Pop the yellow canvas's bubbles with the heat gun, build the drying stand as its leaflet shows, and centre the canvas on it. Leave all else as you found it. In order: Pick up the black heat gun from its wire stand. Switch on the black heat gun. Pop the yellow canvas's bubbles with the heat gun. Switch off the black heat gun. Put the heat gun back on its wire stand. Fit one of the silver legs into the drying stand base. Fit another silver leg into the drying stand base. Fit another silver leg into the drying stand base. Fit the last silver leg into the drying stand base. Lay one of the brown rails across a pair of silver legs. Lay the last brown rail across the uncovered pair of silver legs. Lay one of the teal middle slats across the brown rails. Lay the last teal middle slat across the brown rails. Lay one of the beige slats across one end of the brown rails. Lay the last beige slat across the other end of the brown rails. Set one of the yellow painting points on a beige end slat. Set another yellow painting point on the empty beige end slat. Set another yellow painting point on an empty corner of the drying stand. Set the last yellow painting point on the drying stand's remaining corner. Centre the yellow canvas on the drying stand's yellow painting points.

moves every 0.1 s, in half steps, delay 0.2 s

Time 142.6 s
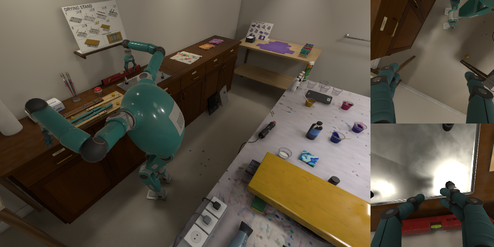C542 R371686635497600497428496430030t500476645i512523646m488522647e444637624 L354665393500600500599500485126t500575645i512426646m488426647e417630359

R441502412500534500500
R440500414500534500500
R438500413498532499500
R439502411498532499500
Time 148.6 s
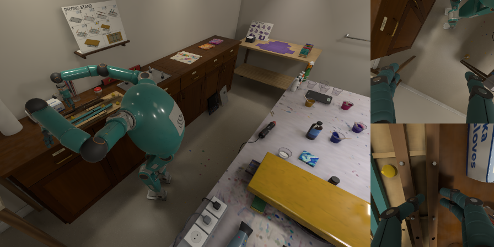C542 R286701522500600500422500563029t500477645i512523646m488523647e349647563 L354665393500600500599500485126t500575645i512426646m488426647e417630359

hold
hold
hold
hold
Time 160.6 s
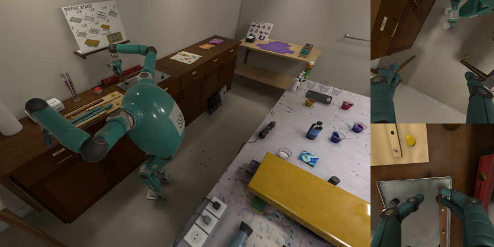C542 R352684606498600501423498563032t500475645i512524647m488524647e422638626 L354665393500600500599500485126t500575645i512426646m488426647e417630359

R445502411
R445502411
R445500411500498500500e412492466
R445500411
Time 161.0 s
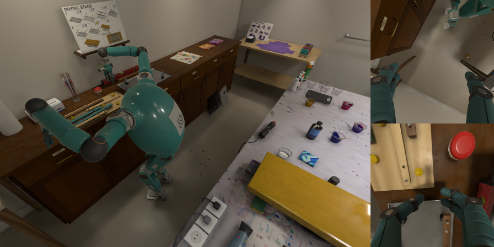C542 R340684586498600501423498563032t500475645i512524647m488524647e402639622 L354665393500600500599500485126t500575645i512426646m488426647e417630359

R445500411
R447502412
R447502412
R445502411498500499500
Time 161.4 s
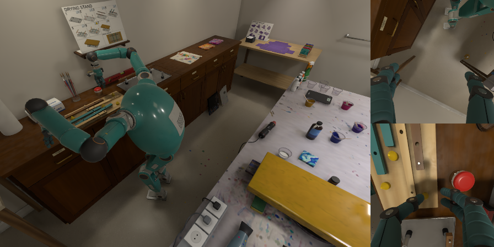C542 R327684564499600501422498563032t500475645i512524647m488524647e383638612 L354665393500600500599500485126t500575645i512426646m488426647e417630359

R445500409e428496429
R445500409e437490425
R445502411
R447502412
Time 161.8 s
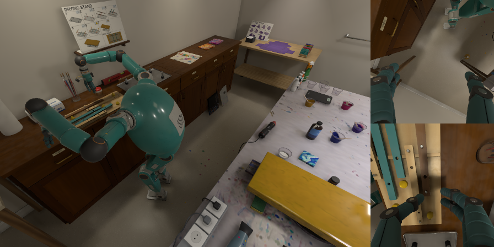C542 R316684546500600501422499563032t500475645i512524647m488524647e367637596 L354665393500600500599500485126t500575645i512426646m488426647e417630359

R447502412
R447504412
R451526421500500500500
R458548433
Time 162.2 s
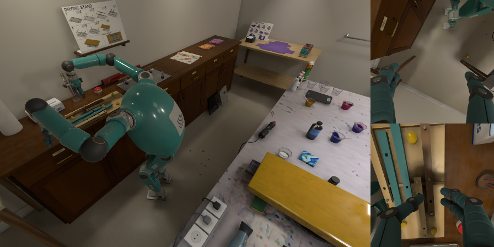C542 R303685524500600501422499563032t500475645i512524647m488524647e355638576 L354665393500600500599500485126t500575645i512426646m488426647e417630359

R471560453
R484554473
R493532488e496508491
R499510498e500498500
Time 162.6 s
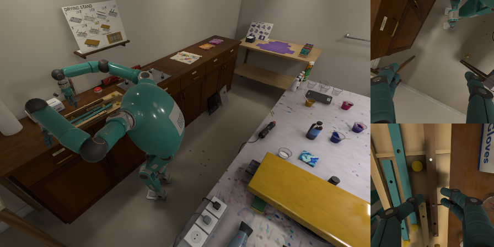C542 R296696513500600501422500563032t500475645i512524647m488524647e350645564 L354665393500600500599500485126t500575645i512426646m488426647e417630359

hold
R500500500
hold
hold
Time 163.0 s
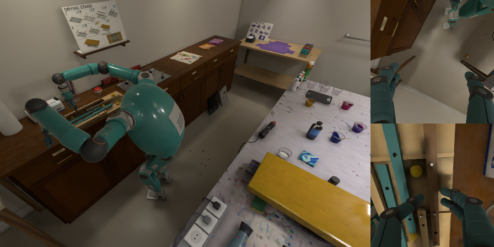C542 R296698512500600501422499563032t500475645i512524647m488524647e350644564 L354665393500600500599500485126t500575645i512426646m488426647e417630359

hold
R501520504498498499500
R502536509
R500538506
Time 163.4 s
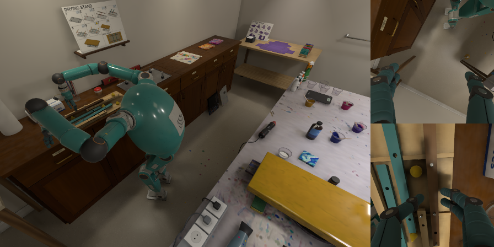C542 R296698512500600500422499563032t500475645i512524647m488524647e350645565 L354665393500600500599500485126t500575645i512426646m488426647e417630359

R499530502
R500526500
R500520500
R500514500
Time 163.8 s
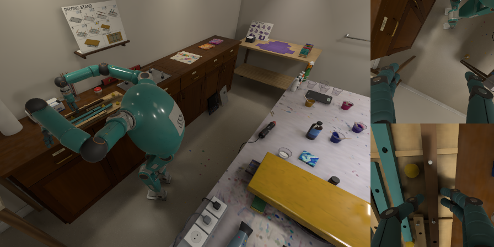C542 R296706514500600500422500562032t500475645i512524647m488524647e349649566 L354665393500600500599500485126t500575645i512426646m488426647e417630359

hold
hold
hold
Rt500505500i500494500m500494500
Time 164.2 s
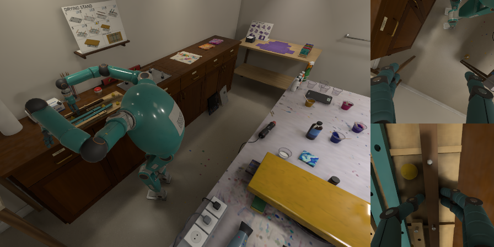C542 R296708514500600500422500562032t500475645i512524647m488524647e349650566 L354665393500600500599500485126t500575645i512426646m488426647e417630359

hold
Rt500505500i500494499m500494499
Rt500505500i500494499m500494499
Rt500501500i500498500m500499500
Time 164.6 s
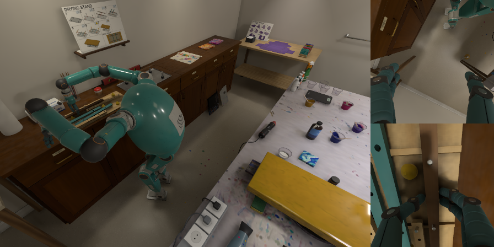C542 R296708514500600500422500562023t500480645i512519647m488519647e349650566 L354665393500600500599500485126t500575645i512426646m488426647e417630359

Rt500510496i500491497m500492497
Rt500520491i500484494m500485494
Rt500524488i500481492m500481492
Rt500522489m500482493
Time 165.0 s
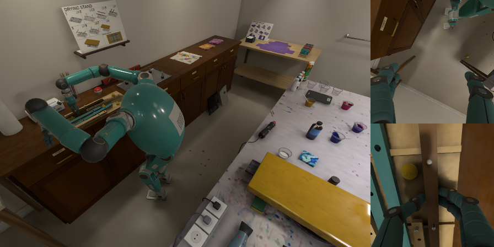C542 R296708514500600500422500562019t500482645i512517647m488518646e349650566 L354665393500600500599500485126t500575645i512426646m488426647e417630359

Rt500522490i500481492m500481493
Rt500522490i500480492
Rt500523489m500480492
hold
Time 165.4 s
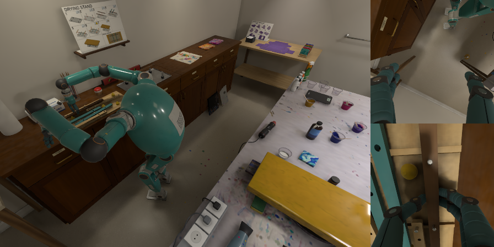C542 R296708514500600500422500562018t500482644i512517647m488518646e349650566 L354665393500600500599500485126t500575645i512426646m488426647e417630359

hold
R500482500
R500454500
R500428500
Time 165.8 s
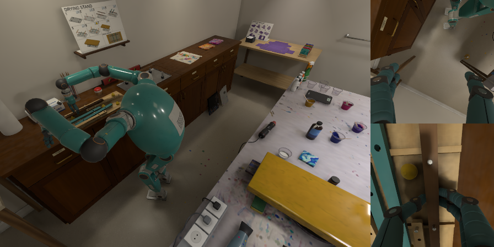C542 R296707514500600500422500562018t500482644i512517647m488517646e349650566 L354665393500600500599500485126t500575645i512426646m488426647e417630359

R500418500e509454490
R511420513t500522490m500481492
R527432538
R543456563
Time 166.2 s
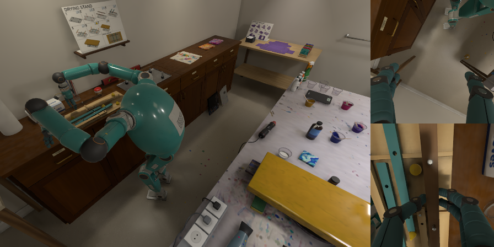C542 R296692514500600500422500562018t500482644i512517647m488517646e351641566 L354665393500600500599500485126t500575645i512426646m488426647e417630359

R556478579
R562492587
R564498587e553496597
R562500587e561492589
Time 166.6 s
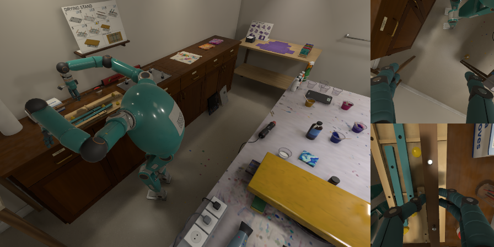C542 R308684531499600500422500562018t500482644i512517647m488517646e359638585 L354665393500600500599500485126t500575645i512426646m488426647e417630359

R562502587
R564500587
R564500587
R562500587
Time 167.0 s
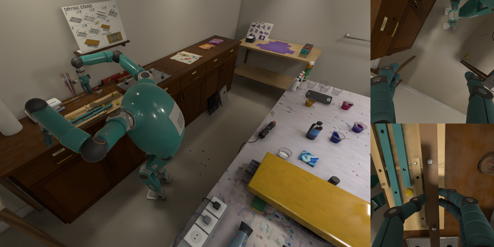C542 R322684550499600500422500562018t500482644i512517647m488517646e374637604 L354665393500600500599500485126t500575645i512426646m488426647e417630359

R562500587
R562500585
R562500585
R562500587
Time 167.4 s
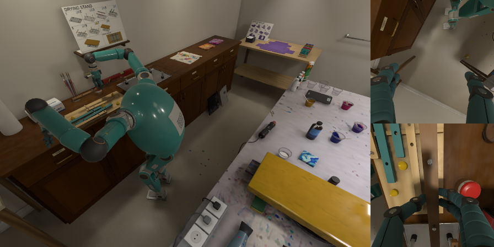C542 R336684569499600500422500562018t500482644i512517647m488517646e392638618 L354665393500600500599500485126t500575645i512426646m488426647e417630359

R562498587
R562498587
R562500587
R562500585
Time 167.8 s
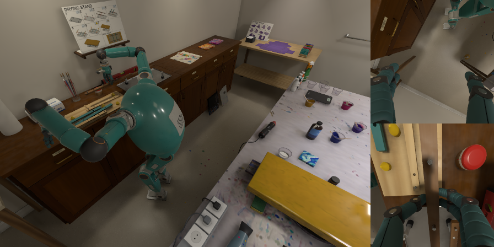C542 R348684586500600499422500562018t500482644i512517647m488517646e414638625 L354665393500600500599500485126t500575645i512426646m488426647e417630359

R562500585
R562500587e586502496
R562498587e581506492
R556498579
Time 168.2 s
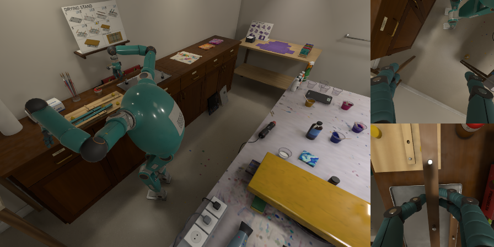C542 R363685608500600499422500562018t500482644i512517647m488517646e436638626 L354665393500600500599500485126t500575645i512426646m488426647e417630359

R547500564
R532500544
hold
R501500504
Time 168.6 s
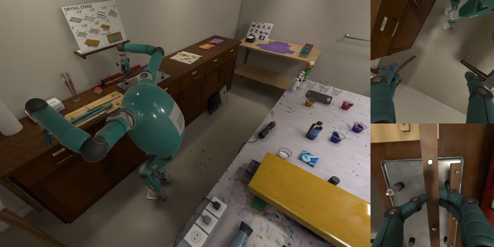C542 R373685621499600499422500562018t500482644i512517647m488517646e448638623 L354665393500600500599500485126t500575645i512426646m488426647e417630359

hold
hold
B500501496
B500502483
